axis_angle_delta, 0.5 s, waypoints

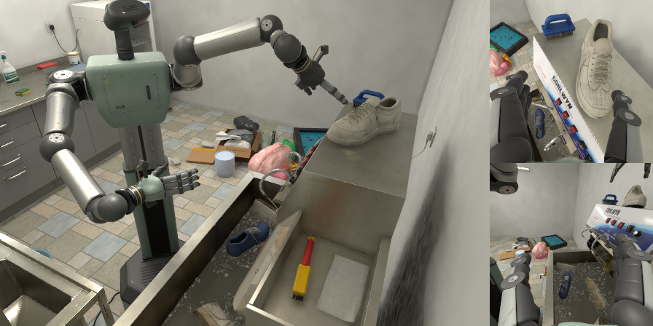R 578 102 695, -55 83 -5, 82 55 15, 126, tips 0 -76 145, 23 75 146, 0 74 147, -23 74 147. L 567 610 903, -12 72 -68, 98 19 3, 126, tips 0 76 145, 23 -74 146, 0 -74 146, -23 -74 146. Camera 1465 24 1298, -79 27 -54, 31 95 1

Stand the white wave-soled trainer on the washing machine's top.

done
